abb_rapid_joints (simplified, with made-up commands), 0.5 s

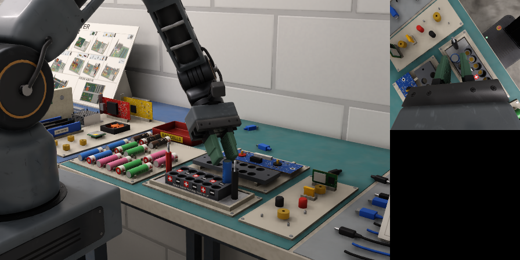R joints 0 45 101 -40 66 147, 460 -112 883, -35 -59 -73, -87 50 1, 22. Torso joints 515. Base. Camera -319 -603 1213, 78 56 -29, 58 -81 -1
MoveAbsJ [0.1,44.6,100.9,-40.3,66.2,147.2], v10, fine, tool0;
g_MoveTo 22.5;
Set_torso [514.9];
Set_base [0.0,0.0,0.0];

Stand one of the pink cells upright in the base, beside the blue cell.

MoveAbsJ [-3.3,37.3,106.1,-54.2,65.6,120.4], v150, fine, tool0;
Set_base [0.1,0.0,0.0];
